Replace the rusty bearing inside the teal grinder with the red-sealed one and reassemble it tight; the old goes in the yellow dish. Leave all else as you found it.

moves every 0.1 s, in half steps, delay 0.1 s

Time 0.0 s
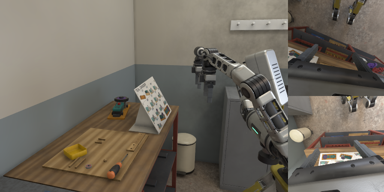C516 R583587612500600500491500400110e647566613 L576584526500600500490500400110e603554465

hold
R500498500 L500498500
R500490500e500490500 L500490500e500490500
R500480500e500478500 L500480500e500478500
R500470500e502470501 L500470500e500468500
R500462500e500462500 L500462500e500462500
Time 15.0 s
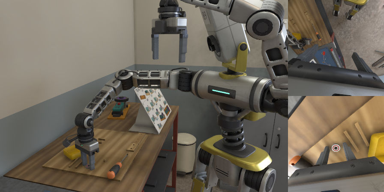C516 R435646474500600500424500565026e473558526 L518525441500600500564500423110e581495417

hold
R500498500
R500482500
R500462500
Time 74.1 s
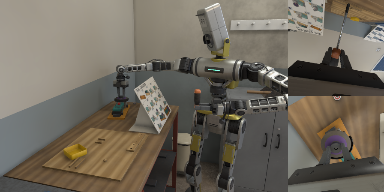C516 R451625682500600500598500479033e521566699 L561594530401500515485501401026e684577506

R500500500500388500500
R500500500500388500500
R500500500500388500500e498502499
R500500500500388500500
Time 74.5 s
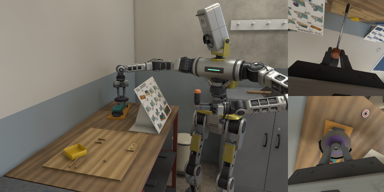C516 R451625682500600500587500549033e521565699 L561594530401500515485500401026e684577506

R500500500500390500500
R500500500500390500500e500500500
R500500500500388500500
R500500500500388500500
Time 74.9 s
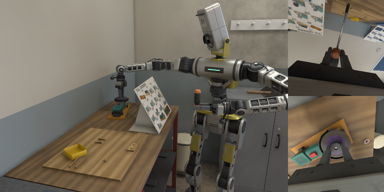C516 R451624682500600500512500599033e521565699 L561594530401500515485501401026e684577506

R500500500500388500500e498502499
R500500500500388500500
R500500500500390500500
R500500500500390500500
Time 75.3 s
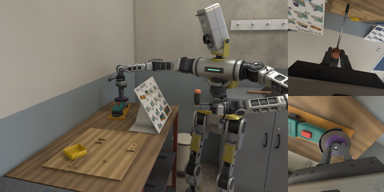C516 R451624682500600500435500576033e521565699 L561594530401500515485500401026e684577506

R500500500500388500500e498504499
R500500500500388500500
R500500500500388500500
R500500500500388500500
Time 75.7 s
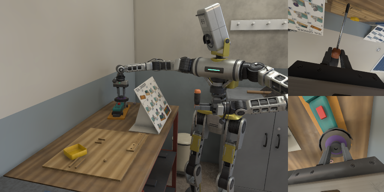C516 R451624682500600500401500514033e521565699 L561594530401500515485501401026e684577506

R500500500500388500500e500502500
R500498500500390500500
R500498500500398500500
R500496500500434500500
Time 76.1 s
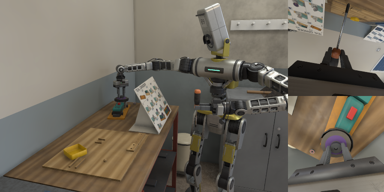C516 R451624682500600500423500436033e521565699 L561594530401500515485501401026e684577506

R500494500
R500494500
R500498500500500500500
hold
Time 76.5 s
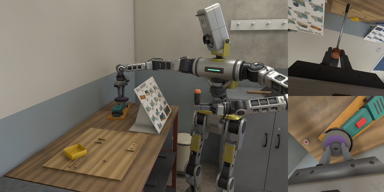C516 R451623682500600500445500417033e521564699 L561594530401500515485501401026e684577506

hold
R501484496
R500470488500504500500e497504498
R502474461500514500500e494506494
R502488432500528500500
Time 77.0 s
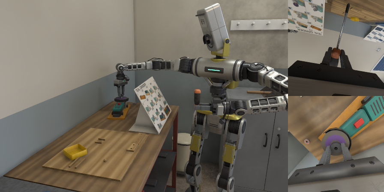C516 R451620681500600500444500417033e521564699 L561594530401500515485500401026e684577506

R502496403500538500500
R503500387500544500500
R504500378500546500500
R504500378498548499500
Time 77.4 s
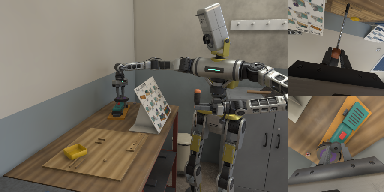C516 R451619659500600501422500438033e513561692 L561594530401500515485501401026e684577506

R504500378498548499500
R505500379500548500500
R504498378500548500500
R503500380499548502500
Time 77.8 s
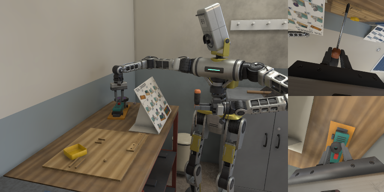C516 R452619635500600501406501465033e506558683 L561594530401500515485501401026e684577506

R503514382499552502500
R504532392500550500500e467488416
R504564421500532500500e476500431
R500588452499512502500e484516449
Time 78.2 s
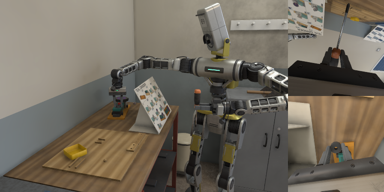C516 R453623610501600501400501501033e497555665 L561594530401500515485501401026e684577506

R499598483e490524465
R499588497
R499566502
R501542503
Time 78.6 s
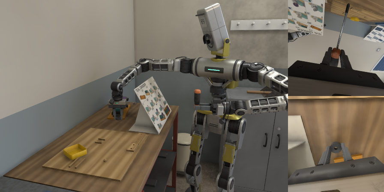C516 R453644604500600501400500506033e495561655 L561594530401500515485501401026e684577506

R501520503
hold
hold
R500502500500500500514
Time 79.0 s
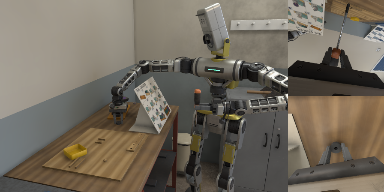C516 R453647604500600500400500506033e495562654 L561594530401500515485500401026e684577506

hold
hold
hold
R500496500
R500474500
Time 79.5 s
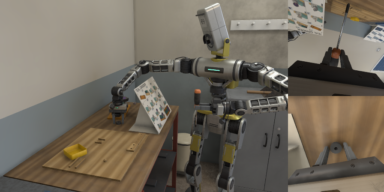C516 R453648604500600500400500506047e495562654 L561594530401500515485501401026e684577506

R499448502
R499420502
R500402507500502500500
R498400532500504500500
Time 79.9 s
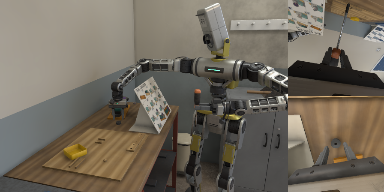C516 R453637604500600500400500506047e495558658 L561594530401500515485501401026e684577506

R497412563501508498500
R498444594501514498500
R496476615500518500500
R497494625500518500500
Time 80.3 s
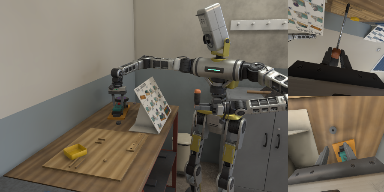C516 R453619620500600500401500514047e502556676 L561594530401500515485501401026e684577506

R496500627501518498500
R496500627501518498500
R498500628500518500500e548522558
R498500628500518500500e546528550
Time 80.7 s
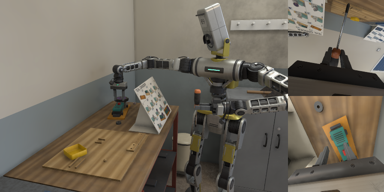C516 R452618647500600500404500528047e512561690 L561594530401500515485501401026e684577506

R497502625501518498500
R497502613501516498500
R497502599502516501500
R498500575502512501500
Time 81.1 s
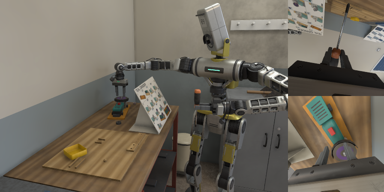C516 R451619673501600499408501540047e520565698 L561594530401500515485500401026e684577506

R499500552502508501500
R500500526
R499500509
hold
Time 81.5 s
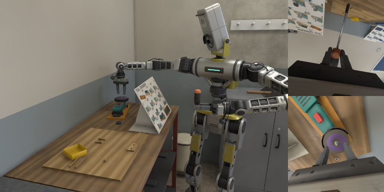C516 R451619682500600500410500545047e521565699 L561594530401500515485501401026e684577506

hold
hold
hold
R500516500500500500513
R500530500
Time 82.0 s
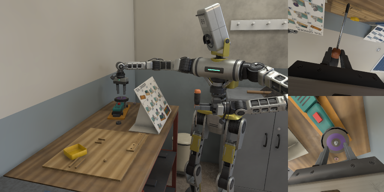C516 R451619682500600500410500544049e521565699 L561594530401500515485501401026e684577506

R500534500
R500530500
R500522500
R500514500
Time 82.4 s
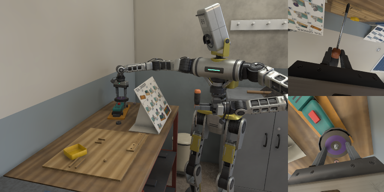C516 R451626682500600500410500545060e521565699 L561594530401500515485501401026e684577506

R498506499
R500504500498496499500
R500504500498478499500e498506499
R500504500500460500500
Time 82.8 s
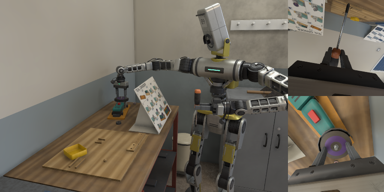C516 R451626682500600500408500539060e521565698 L561594530401500515485501401026e684577506

R498504499500450500500
R498504499500450500500
R500504500500468500500
R500502500
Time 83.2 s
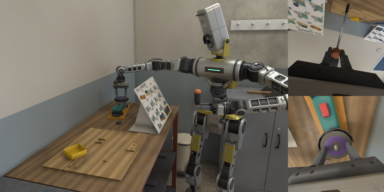C516 R451626682500600500400500508060e521565698 L561594530401500515485501401026e684577506

R500496500
R501490503
R501490513
R501494520
